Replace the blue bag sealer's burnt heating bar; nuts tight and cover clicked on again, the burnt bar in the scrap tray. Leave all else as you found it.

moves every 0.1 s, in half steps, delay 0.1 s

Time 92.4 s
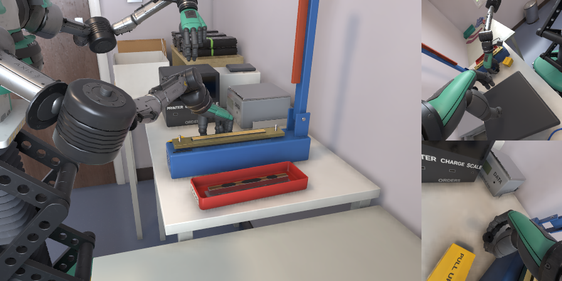C524 R504594457500600500572500569022t515526625i524564625m507561626r490540566l479540559e462540358 L485546515500600500476500597054t515488624i524419625m506418625r490460566l478461560e408532541

Rt500502500i500499500m500498499
Rt501508499m500496499
Rt501512498i499498499m500494498r500500497l500500498
Rt501509498m500496499
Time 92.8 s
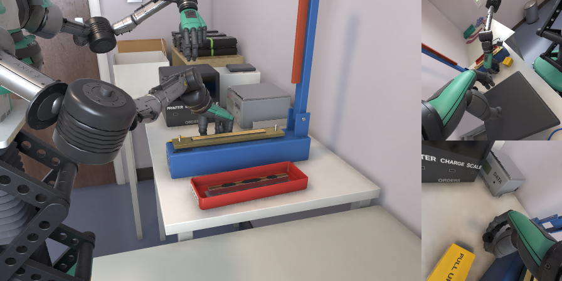C524 R504594457500600500572500569020t515526625i524563626m506560625r490540565l479540559e462540358 L485546515500600500476500597054t515488624i524419625m506418625r490460566l478461560e408532541

Ri499496499l501500497
R500496500t500508498m499495498r500500497
R497482500t500509498l501501498e506486497
R494464497r500500497l500500498
